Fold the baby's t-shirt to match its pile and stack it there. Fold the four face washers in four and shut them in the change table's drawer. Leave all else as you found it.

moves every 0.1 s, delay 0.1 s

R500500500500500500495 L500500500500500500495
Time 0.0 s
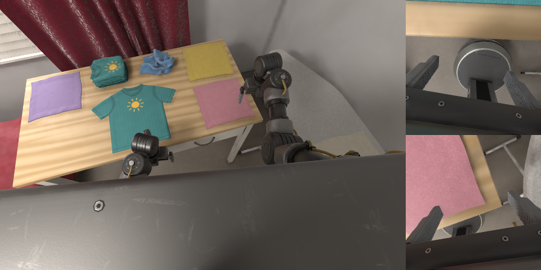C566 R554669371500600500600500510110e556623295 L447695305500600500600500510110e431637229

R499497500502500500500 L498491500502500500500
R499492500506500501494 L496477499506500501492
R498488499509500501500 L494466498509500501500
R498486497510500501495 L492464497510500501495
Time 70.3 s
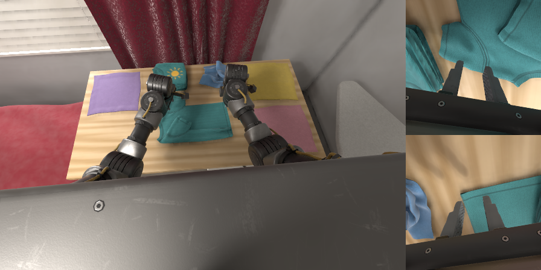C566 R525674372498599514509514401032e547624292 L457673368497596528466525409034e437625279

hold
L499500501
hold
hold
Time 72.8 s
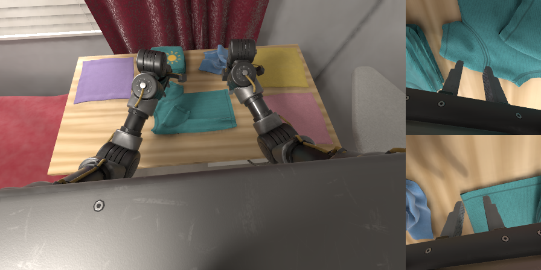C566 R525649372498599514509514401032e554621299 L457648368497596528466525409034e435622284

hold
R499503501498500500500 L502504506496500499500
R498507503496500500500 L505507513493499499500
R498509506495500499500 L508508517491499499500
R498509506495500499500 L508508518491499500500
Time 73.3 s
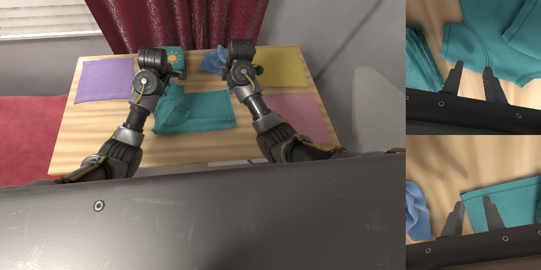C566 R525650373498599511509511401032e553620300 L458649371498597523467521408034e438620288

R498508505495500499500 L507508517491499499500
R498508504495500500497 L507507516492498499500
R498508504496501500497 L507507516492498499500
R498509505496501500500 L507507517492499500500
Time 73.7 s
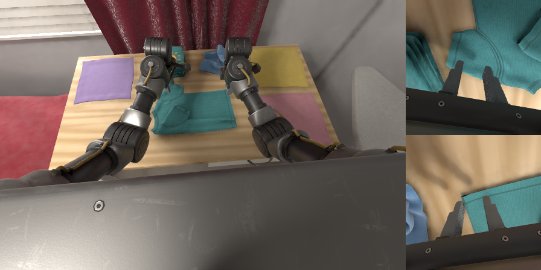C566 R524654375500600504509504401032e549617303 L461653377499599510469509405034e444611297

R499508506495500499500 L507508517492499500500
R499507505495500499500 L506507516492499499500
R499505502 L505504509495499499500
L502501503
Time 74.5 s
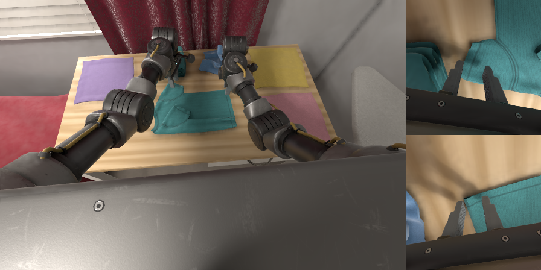C566 R523658377501600497509497400029e545613307 L464656385499600497471497404034e450594311

R499502500 L500503501
R499505500 L500508500
R498509499 L500512500
R498510500 L500514500
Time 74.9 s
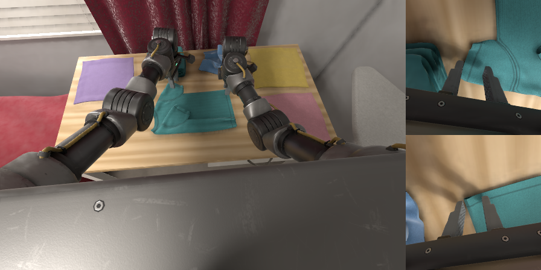C566 R523659377501600497509497400029e545613306 L464657385499600496471496404034e450593311

R498508500 L500510501
L500505501500500500497
R500502499500500500496 L499502500500500500494
R500502499 L499502499
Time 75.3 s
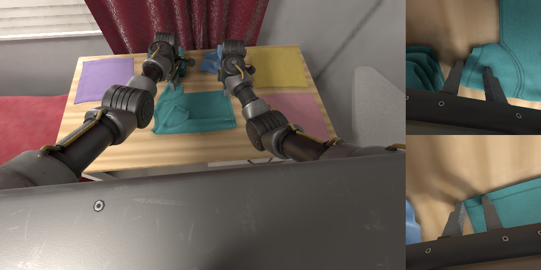C566 R522661377501600497509497400029e544614306 L464661386499600496471496404034e450592313

R500502498500500500490 L499502498500500500490
R500502497 L499502497
R500502497499500500497 L499502497500500500495
R500502497 L498502497
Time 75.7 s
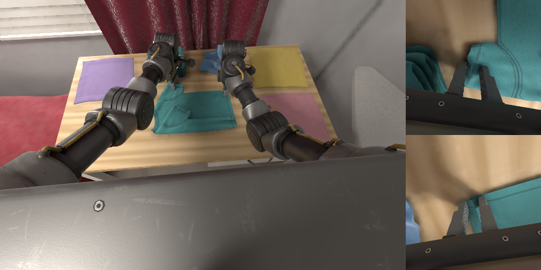C566 R522661377501600497509497400019e544614306 L464661385500600497471497404023e450593312

R500502498500500500496 L498502497500500500496
R500502498 L499502497
R500502498500500500496 L499502497500500500496
R500502497 L499502497
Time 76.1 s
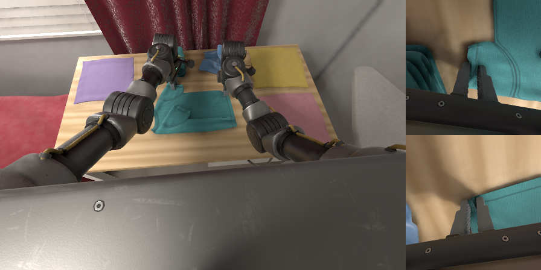C566 R522661376501600497509497400012e544615305 L464661384499600497471497404014e449596310

R501502497500500500497 L499502497499500500497
R501502497 L499502497
L499502497
R500502497499500500500 L499502497
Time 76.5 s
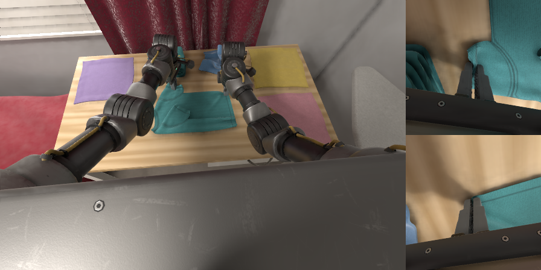C566 R522661375501600497509497400003e545615304 L463661383500600497471497404006e449597309

hold
L499502498
R501502499
hold
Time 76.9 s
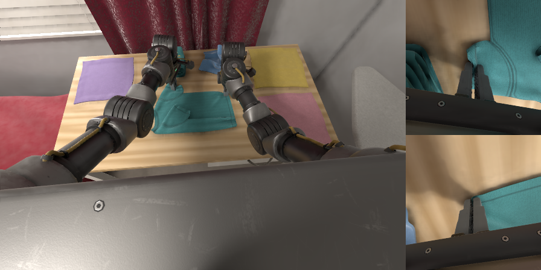C566 R522661374501600497509497400003e545616304 L463661383500600497471497404006e449598309

hold
R501501499502500500500 L499498499502497500500
R500499499504500501500 L500494499504494499500
R501497498505500501500 L500490498505493499500
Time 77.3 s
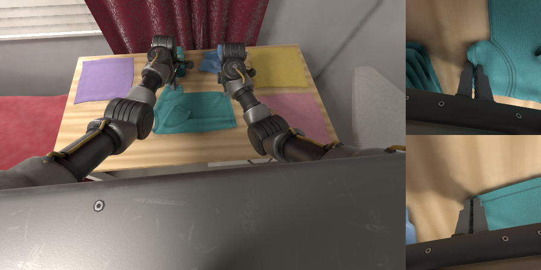C566 R522661374500600499509499400003e545616303 L463661382500600498473498404005e449599308

R501495498505500501500 L500487496505493499495
R501494497505500500500 L500486494506493499500
R500493497505500500500 L501486492505493499500
R500494495506500500500 L501485489505493499500
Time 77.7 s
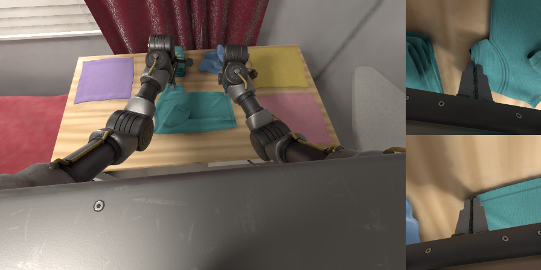C566 R523659373500600506509506401002e548619300 L463655380501600506483506402003e447606302

R501494494506500501500 L501484487505493498500
R501493492505500501500 L502484483505493498500
R501492491505500501500 L503484480505493499500
R501492490505500500500 L503486477505493499500
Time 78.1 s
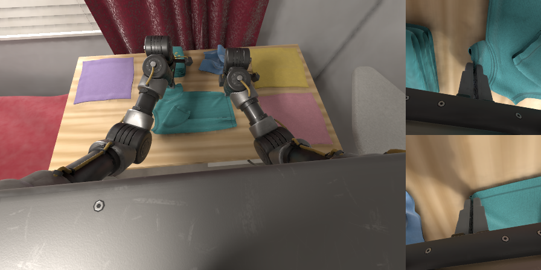C566 R523656371498599513509513401002e551622296 L464649375502599514493514401003e445613296

R501494488505500500500 L502488475505493499500e484516482
R501495487505500500500 L503491472505493498500e482515482
R501496487505500501500 L503493471505493498500e481514481
R501496487505500501500 L503496470504493499500e481514481
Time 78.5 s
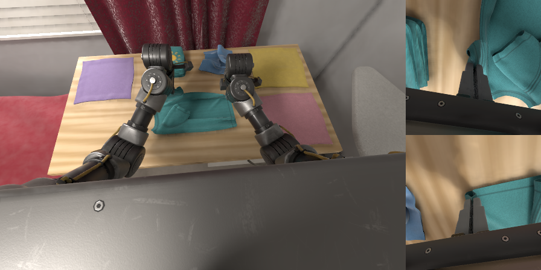C566 R523654366498598521509521403002e557625292 L465644364502598522503521402003e439619288

R501497487505500500500 L503498471504493499500e480512482
R501499487505500500500 L503501472505493499500
R501500488505500501500 L503504474505493498500
R501502489505500501500 L502507476505493498500
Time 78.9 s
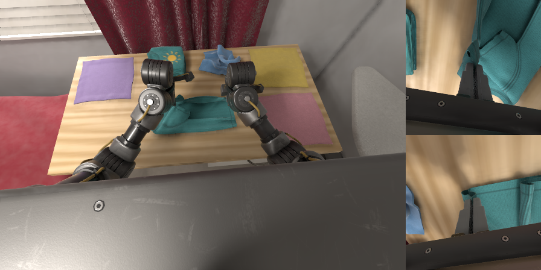C566 R524653361498596527508528404002e562628287 L466644353501596529512528405003e430625280

R501503490506500500500 L502508478505493498500
R501504492506500500500 L502510482505493499500
R500504493505500501500 L502512485505493499500
R500504495505500501500 L501513488505493499500
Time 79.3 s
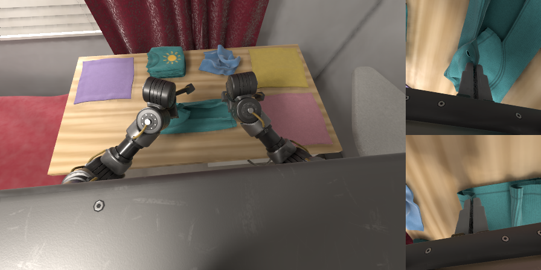C566 R524654357497594535508535407002e568630282 L467647345500593536522535409003e422627274

R500504496505500501500 L501513490505493498500
R501505496505500500500 L501512494505493498500
R500504497505500501500 L500512496505493499500
R500504499506500501500 L500510498505493499500
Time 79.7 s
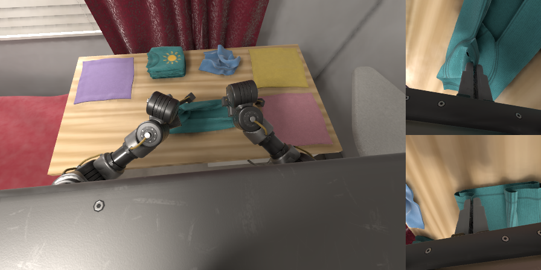C566 R524656355496591542508542409002e572631278 L468652341498591542532541414003e415627271

R500504500505500500500 L500509498505494498500
R500503500503500500500 L500506499503496499500
R500500500
hold
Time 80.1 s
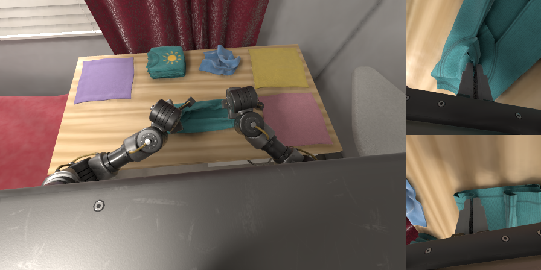C566 R524657355496588547507547412002e575631276 L468656340496588547538545419003e410626273

hold
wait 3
L500500499
hold
hold
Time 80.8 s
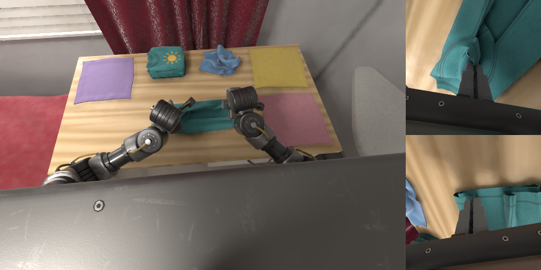C566 R524657355495588547507547412002e575631276 L468656340496588547538545419003e410626273

hold
R500500498
R500500496498500500500 L501500499
R501500495 L501500499499500499500
R501500495497500499507 L501500498498500499510
R501500495496500499500 L501500497497500500507
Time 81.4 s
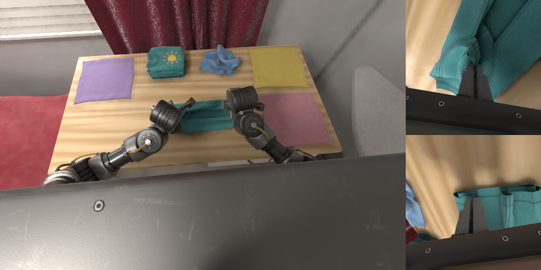C566 R524657354495589545507545411002e575631276 L468656340496589546538544419003e410626272

R500499494494500499517 L502499497497501500517
R500500493493500500500 L502499496496501500500
R500499493493500500512 L502499494495501500516
R501499493493500499500 L503498493495501500500
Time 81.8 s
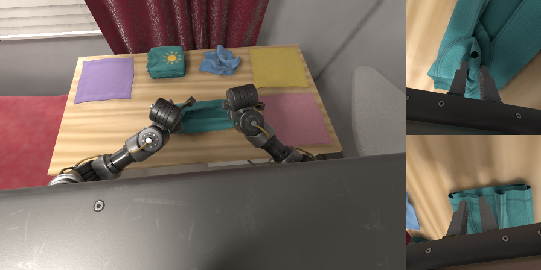C566 R524657352496592539508539408019e573631277 L469655339497591542538540416020e413627271

R501498493493500499510 L503498492496501500510
R501498493493500499500 L503498492496501500500
R501498493493500499510 L503498492496500500510
R500497493493500499500 L503497492495500500500
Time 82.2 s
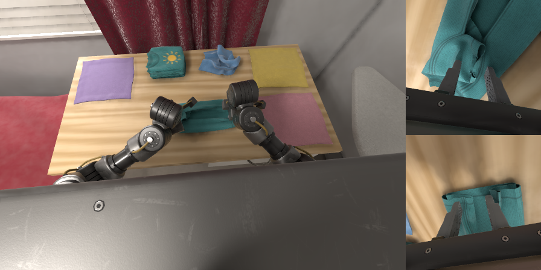C566 R525656349497596529508529405040e571631278 L470655336497593536536535413040e415628270

R500497493493500500500 L502497492496501500500
R500498495 L501498495497501500500
R501499498498500500500
L500500499
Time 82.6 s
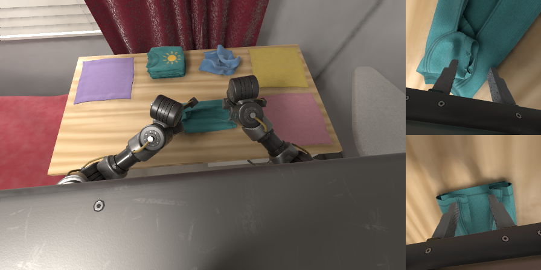C566 R525655346498598521508521403050e569630280 L471654333498595531536530411050e417628270

hold
hold
R500498500 L500498500
R500493500e500492500 L500492500e498491503
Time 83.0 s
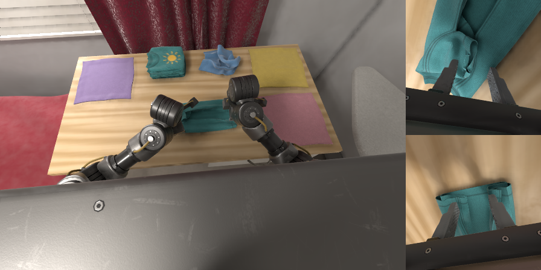C566 R525655346498598521509521403050e569630280 L471654333498595531536529411050e417628270

R500485500e500484500 L500484500e499483502
R500477500e500478501 L500477500e499477502
R500471499e501476503 L500472499e500476503
R500473499e501476502 L500473500e500476502
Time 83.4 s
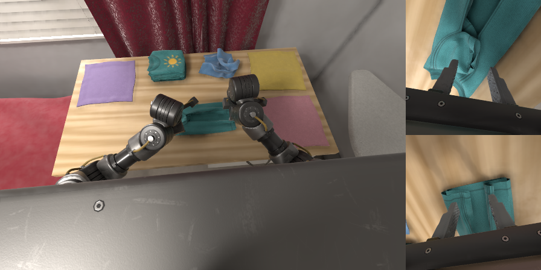C566 R525654346498598521509521403050e570631280 L471653333498595531536530411050e417629271

R500476500e500477501 L500476501e500477500
R500478500e500478500 L500478500e500478500
R500477500e500478501 L500478500e500478500
R500478500e500478500 L500479500e500478499
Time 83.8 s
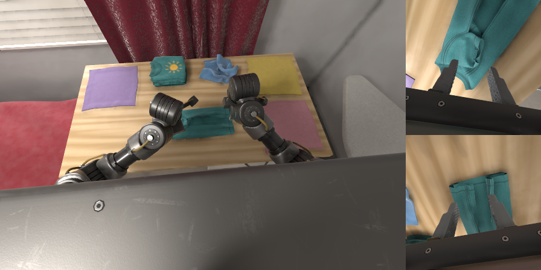C566 R525653346498598521509521403050e570631281 L471652333498595531536530411050e417629272

R500479500e499478499 L500479500e500478499
R500483500e498479497 L500483499e500479497
R500490500e499485497 L500490499e500485496
Re499494498 L500497500e500494497
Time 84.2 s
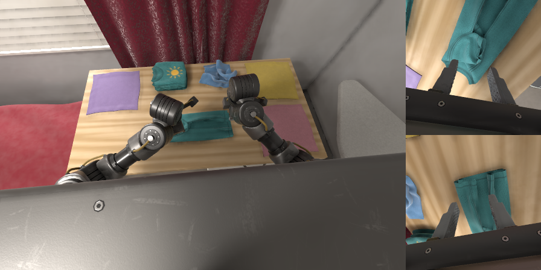C566 R525655346498598521509521403050e570631281 L471653333498595531536530411050e417629271

hold
hold
hold
hold
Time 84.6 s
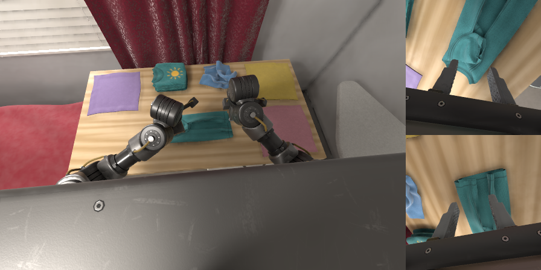C566 R525655346498598521509521403050e569630280 L471654333498595531536530411050e417628270

L493503501500507502500
L486507502499513504497
L483510503499517506500
L484510504499517506500
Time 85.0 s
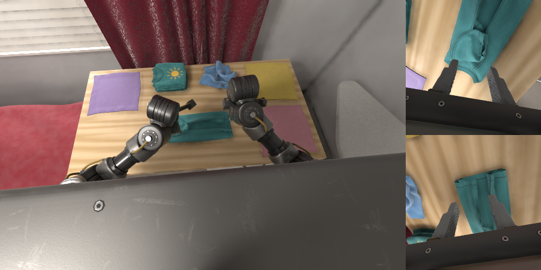C566 R525655346498598521509521403050e569630280 L467656333498595530524530408050e417629268

L484510504499517506500
L485509504499517505497
L486509503499517505500
L486509503500517505500
